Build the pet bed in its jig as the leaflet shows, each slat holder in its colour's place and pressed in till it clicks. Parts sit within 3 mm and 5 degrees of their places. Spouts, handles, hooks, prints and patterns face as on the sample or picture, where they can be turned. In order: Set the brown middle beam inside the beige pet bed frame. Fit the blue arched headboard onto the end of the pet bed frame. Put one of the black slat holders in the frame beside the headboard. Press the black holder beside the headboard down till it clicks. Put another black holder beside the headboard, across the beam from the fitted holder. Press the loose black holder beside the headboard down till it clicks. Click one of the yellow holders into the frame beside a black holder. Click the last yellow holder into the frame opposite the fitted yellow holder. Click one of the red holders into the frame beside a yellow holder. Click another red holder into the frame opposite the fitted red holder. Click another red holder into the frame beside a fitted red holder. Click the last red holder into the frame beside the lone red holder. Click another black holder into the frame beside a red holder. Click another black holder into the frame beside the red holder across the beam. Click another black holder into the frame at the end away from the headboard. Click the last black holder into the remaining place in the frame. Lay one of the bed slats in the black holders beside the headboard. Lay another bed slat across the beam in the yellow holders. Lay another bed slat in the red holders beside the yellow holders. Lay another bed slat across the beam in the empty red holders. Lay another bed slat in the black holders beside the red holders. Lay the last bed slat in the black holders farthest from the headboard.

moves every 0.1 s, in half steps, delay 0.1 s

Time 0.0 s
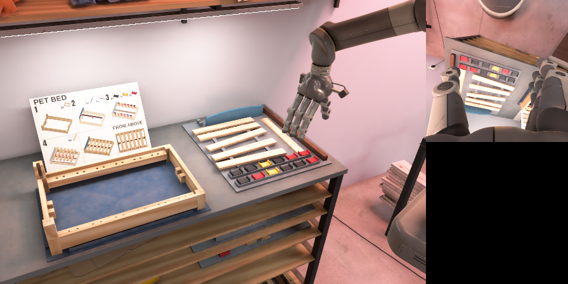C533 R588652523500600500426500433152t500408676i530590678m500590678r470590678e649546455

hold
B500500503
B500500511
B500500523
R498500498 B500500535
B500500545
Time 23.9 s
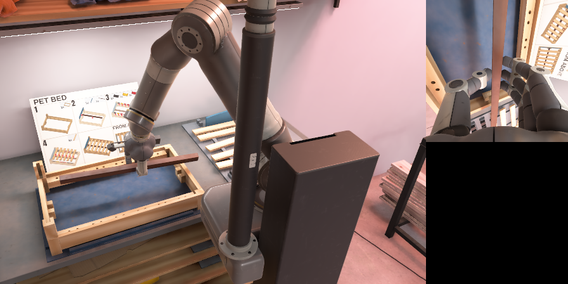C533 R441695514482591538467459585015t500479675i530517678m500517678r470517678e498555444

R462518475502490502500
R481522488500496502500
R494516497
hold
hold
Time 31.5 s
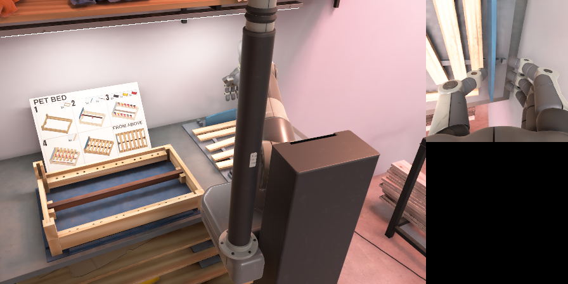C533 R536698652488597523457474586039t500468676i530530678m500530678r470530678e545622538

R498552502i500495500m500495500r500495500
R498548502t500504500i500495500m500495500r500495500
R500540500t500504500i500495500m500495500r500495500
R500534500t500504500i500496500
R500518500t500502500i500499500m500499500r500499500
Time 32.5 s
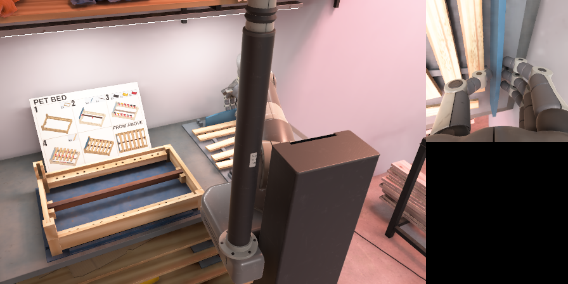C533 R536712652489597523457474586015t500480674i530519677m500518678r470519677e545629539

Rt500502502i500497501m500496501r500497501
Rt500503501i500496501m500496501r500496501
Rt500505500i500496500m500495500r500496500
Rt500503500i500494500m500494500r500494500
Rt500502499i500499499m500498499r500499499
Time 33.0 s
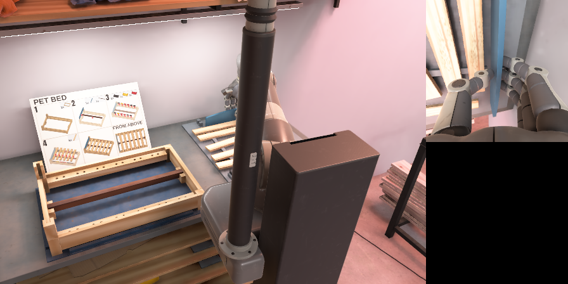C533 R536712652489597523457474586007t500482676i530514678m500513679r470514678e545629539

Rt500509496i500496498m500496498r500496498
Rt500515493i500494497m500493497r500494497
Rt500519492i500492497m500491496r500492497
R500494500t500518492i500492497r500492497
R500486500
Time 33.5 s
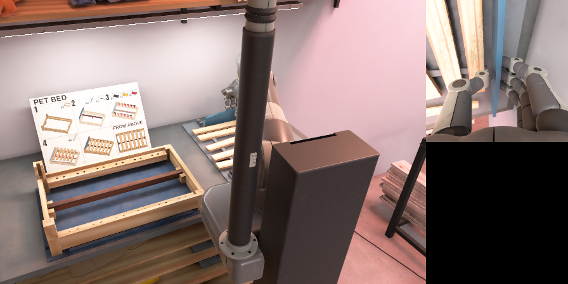C533 R536712652489597523457474586005t500484676i530512678m500512678r470512678e545629539

R500470500
R500460498
R493458485500502500500
R485466467500506500500
R476474452498510500500
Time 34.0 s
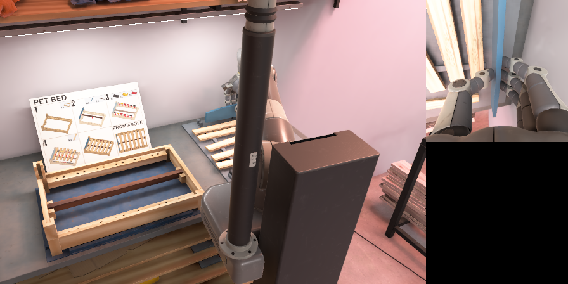C533 R535704650489597523458474587005t500484676i530512678m500512678r470512678e544614536

R471482442498512498500
R467486435498512498500
R459486419496516500500e458412453
R452486408496520498500e452416448
R448486406496520498500e451422444
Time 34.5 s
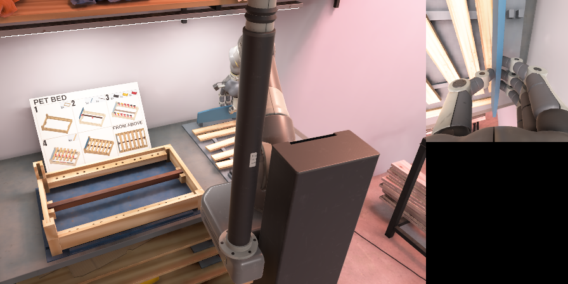C533 R527700634491597523468475591005t500484676i530512678m500512678r470512678e537593528

R448488406494520498500
R446488408494520498500
R442488408494520498500
R442486408494520498500
R443488410496520498500
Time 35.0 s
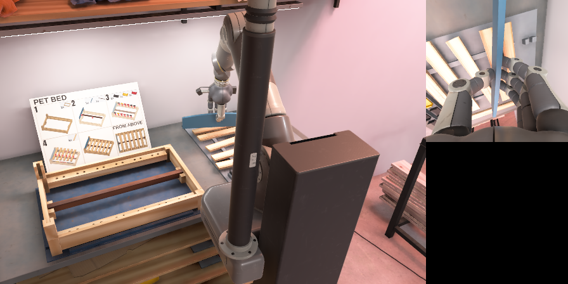C533 R511696606497598521489479597005t500484676i530512678m500512678r470512678e522572508

R439488413496520500500
R437486413494520500500
R437486415494520498500
R435488417496520498500
R433488417496520500500
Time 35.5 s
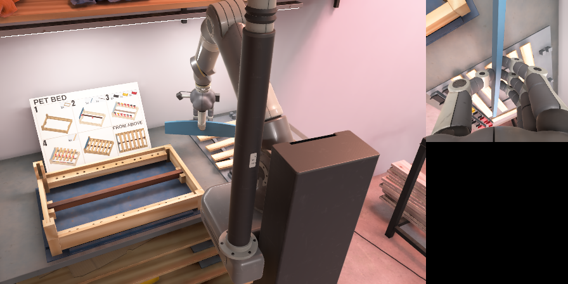C533 R494692581501598518508482598005t500484676i530512678m500512678r470512678e511563491

R431486417496520500500
R431486419494520500500
R429486421494520500500
R429488421496520500500
R427488422496520500500
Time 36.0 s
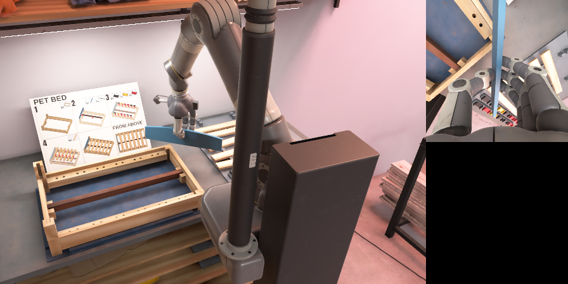C533 R475689559504599514527485595005t500484676i530512678m500512678r470512678e504559476

R426486424496520500500
R424486428496520500500
R424486428496520502500
R424486428496520502500
R422486428496520502500
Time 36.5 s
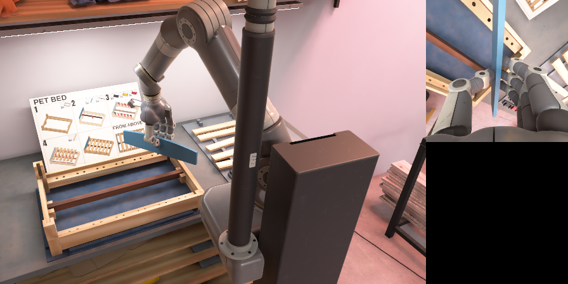C533 R454685537505599511546488588005t500484676i530512678m500512678r470512678e497558464

R420488430496520502500
R418488432496520502500
R416488435496520502500
R417486437498520502500
R417486437498520502500
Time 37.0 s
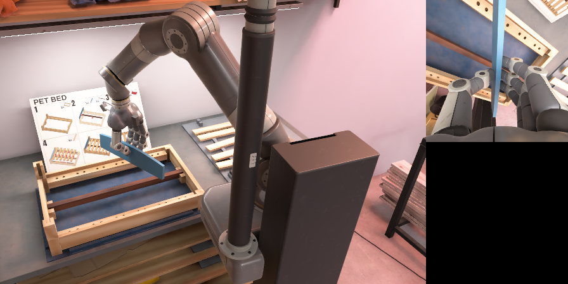C533 R431682518505600507562491578005t500484676i530512678m500512678r470512678e490562456

R415486437496520502500
R415488441496520502500
R413488443498520504500
R413486441498520504500
R411486443498520504500
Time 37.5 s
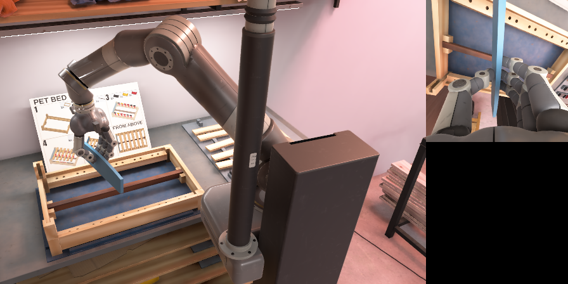C533 R407678501504600504577494564005t500484676i530512678m500512678r470512678e480570449

R411488445498518504500
R409490447496518502500
R414492451496518504500
R424496458498516504500
R441504469500512504500
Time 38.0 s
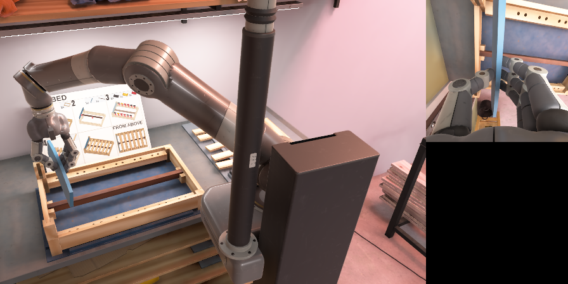C533 R385675487503600501586497550005t500484676i530512678m500512678r470512678e470581447

R462516481500508502500
R483522491
R496512498
hold
hold
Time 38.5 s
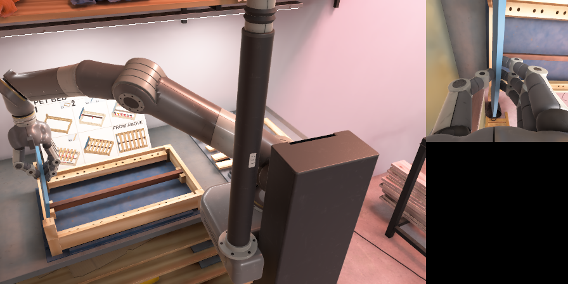C533 R375679482502600501589497545005t500484676i530512678m500512678r470512678e464589446

hold
R500510502495500510500
R500520502491500517500
R504518504493500513500
R502514502
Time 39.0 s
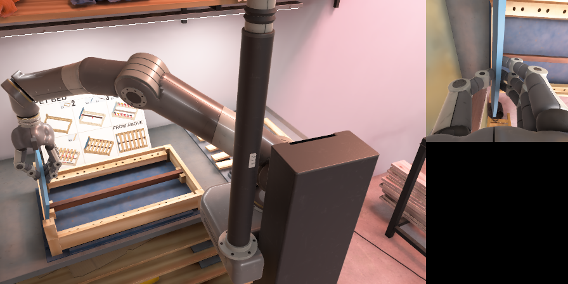C533 R375682482495600497589506545005t500484676i530512678m500512678r470512678e467585447

R502510500e497502492
R504504502
R504502502502500498500
R500502502504500496500
R492506497507500485500
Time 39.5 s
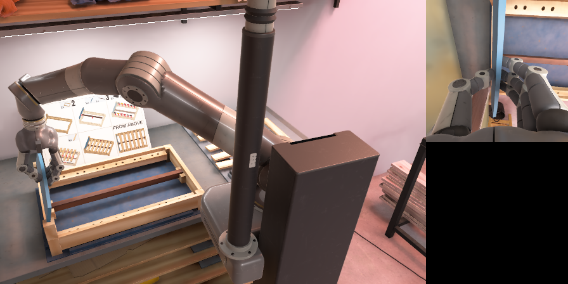C533 R376683482494600497589507545005t500484676i530512678m500512678r470512678e466585446

R487508493510500477500
R489508493509500483500
hold
hold
R502496502
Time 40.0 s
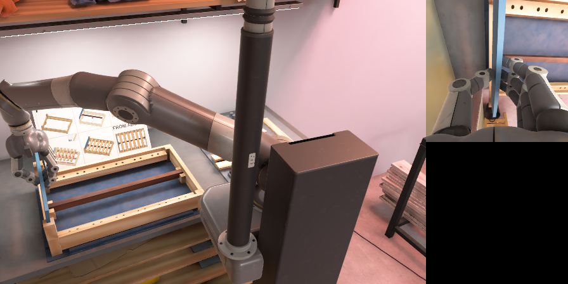C533 R374685481506600503589493545005t500484676i530512678m500512678r470512678e461596445

hold
hold
R496506498505500492500
R492516495509500483500
R490530495507500483500
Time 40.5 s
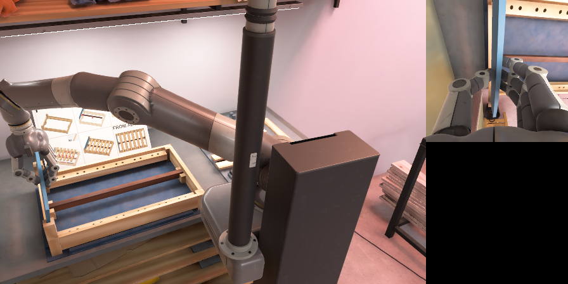C533 R374685481510599506589488545005t500484676i530512678m500512678r470512678e457603446

R494536497505500490500
R500532500
R502530500
R500526500500500500500
R500518500
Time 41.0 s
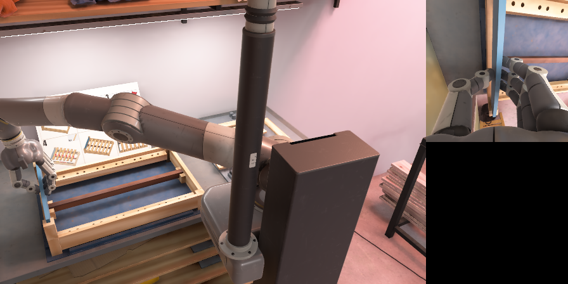C533 R373695481517598509588481544005t500484676i530512678m500512678r470512678e454612447

hold
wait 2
R500500500t500508496i500496498m500495498r500496498
Rt500499500i500499500m500499500r500499500
Rt500499500i500501500m500501500r500502500
Rt500498500i500503500m500503500r500503500
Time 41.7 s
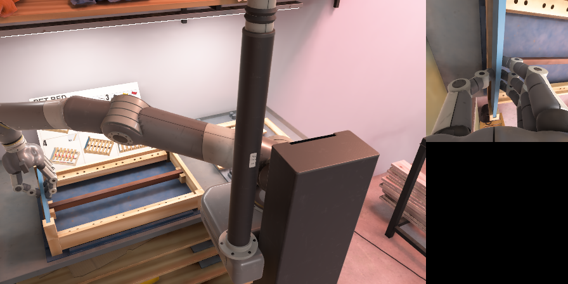C533 R373697481517598509588481544008t500482676i530513678m500513678r470513678e454612447

Rt500497500i500504500m500504500r500504500
Rt500494500i500507500m500508500r500507500
Rt500495500i500506500
hold
Rr500502500
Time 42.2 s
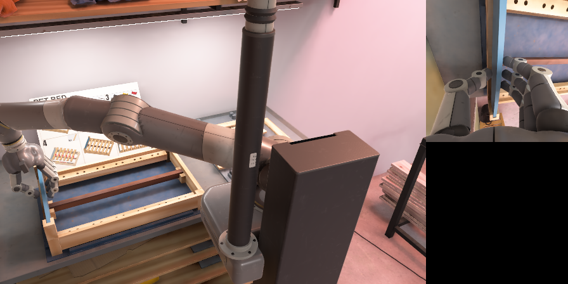C533 R372696481517598509588481544022t500477676i530521678m500521678r470521678e454612447

hold
R500488500t500497500i500504500m500503500r500504500
R500470500
R502454500t500495500i500505500m500505500r500505500
R502446500
R502456500
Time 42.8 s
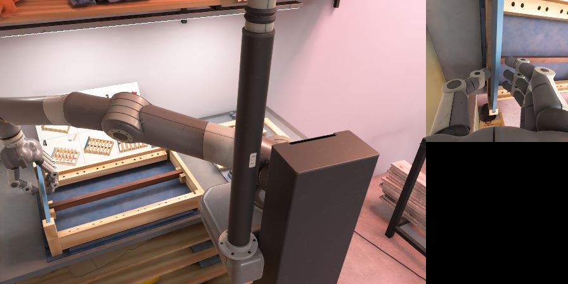C533 R372691481517598509588481544028t500474676i530525678m500525678r470525678e455610447

R500480502500500498500
hold
hold
R502500500
hold
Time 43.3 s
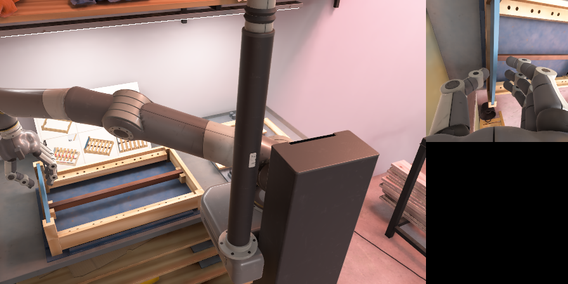C533 R372685481517598509588480544033t500471676i530527678m500527678r470527678e455609448

hold
Rt500497501i500505502m500503501r500505502
Rt500481505i500523504m500518504r500523504
Rt500459506i500555502m500541505r500555502
Rt500445500i500580484m500553499r500580484
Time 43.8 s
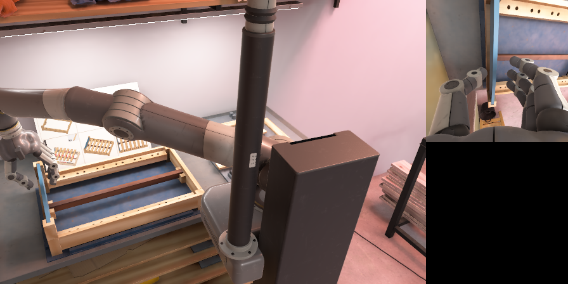C533 R373685481517598509588480544070t500454681i530553683m500547683r470553683e455609448

Ri500563481m500544495r500570475
Ri500533484r500541478
Rt500486495i500516489r500518487
Ri500512490
hold
